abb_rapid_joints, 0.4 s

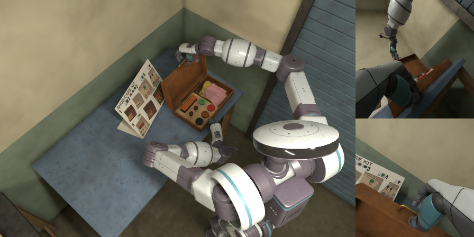R joints 92 34 -85 77 64 -46 28, 908 -96 303, 16 8 -98, 91 39 18, 30, tips 21 33 153, 30 83 155, 6 84 155. L joints 72 19 -124 107 -37 -89 118, 549 -113 30, 70 -18 -69, -67 18 -72, 0, tips 22 -48 152, 29 -68 154, 6 -69 154. Torso joints 553. Base. Camera -144 510 1608, 46 -25 -85, -48 -88 0
T_ROB_R: MoveAbsJ [92.3,34.2,-84.7,77.3,63.6,-45.5,28.1], vmax, fine, tool0;
T_ROB_R: g_MoveTo 30.4;
T_ROB_R: Set_thumb [20.9,32.5,153.2];
T_ROB_R: Set_index [30.0,83.1,154.8];
T_ROB_R: Set_middle [5.9,83.6,154.9];
T_ROB_L: MoveAbsJ [71.6,18.9,-124.0,106.5,-36.7,-89.5,117.7], vmax, fine, tool0;
T_ROB_L: g_MoveTo 0.5;
T_ROB_L: Set_thumb [21.8,-47.5,152.3];
T_ROB_L: Set_index [29.3,-67.6,154.0];
T_ROB_L: Set_middle [5.9,-69.2,154.2];
Set_torso [553.3];
Set_base [0.0,0.0,0.0];

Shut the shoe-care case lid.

T_ROB_R: MoveAbsJ [92.3,34.2,-84.7,77.4,63.5,-45.5,28.2], vmax, fine, tool0;
T_ROB_R: g_MoveTo 18.0;
T_ROB_R: Set_thumb [20.9,38.5,153.2];
T_ROB_R: Set_index [30.0,76.2,154.8];
T_ROB_R: Set_middle [5.9,76.3,154.9];
T_ROB_L: MoveAbsJ [71.6,18.9,-124.0,106.6,-36.6,-89.5,117.7], vmax, fine, tool0;
T_ROB_L: g_MoveTo 4.2;
T_ROB_L: Set_thumb [21.7,-45.4,153.3];
T_ROB_L: Set_index [30.3,-70.0,155.0];
T_ROB_L: Set_middle [5.9,-70.1,154.3];
